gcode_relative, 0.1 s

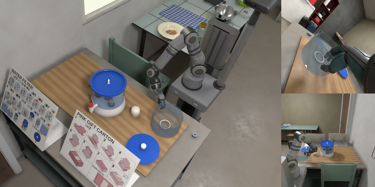R 381 -42 91, 15 27 -95, 48 82 31, 22, tips 13 22 104, 20 57 106, 5 57 105. Base. Camera 1317 350 1317, -57 -34 -75, -61 78 11

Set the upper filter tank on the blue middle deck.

G91 G1 X0.0 Y-0.1 Z-0.9 A0.0 B0.0 C0.0 S22.9
